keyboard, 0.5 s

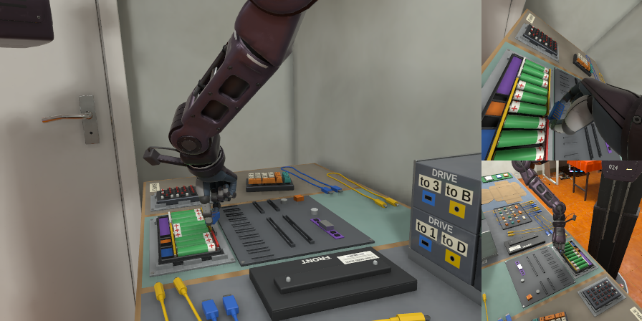R -64 239 617, 0 100 0, 23 0 97, 19, tips 13 17 105, 12 60 105, 5 37 53, -8 34 48, -18 35 44. Base. Camera 290, -1 22 98, 100 5 0

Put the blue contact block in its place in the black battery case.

> a65 f6 s56 q23 x15
